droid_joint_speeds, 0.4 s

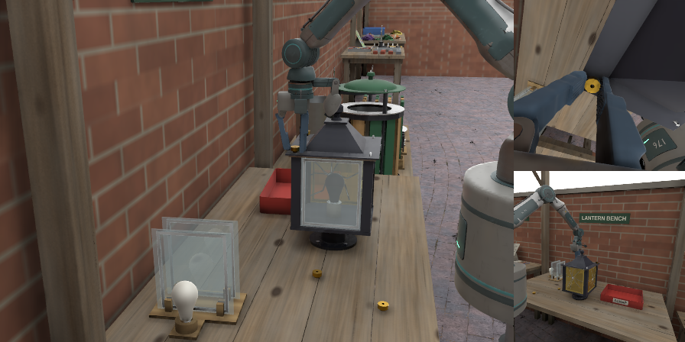R joints 14 37 96 1 46 -124, 593 -139 305, 0 1 -100, -94 -33 0, 22. Torso joints 301. Base. Camera 166 1273 684, 35 -89 -29, -93 -36 -1

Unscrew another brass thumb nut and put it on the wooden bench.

[0.01, 0.03, -0.05, -0.01, 0.02, -1.49, 0.64, 0.000, 0.000, 0.000, 0.000]
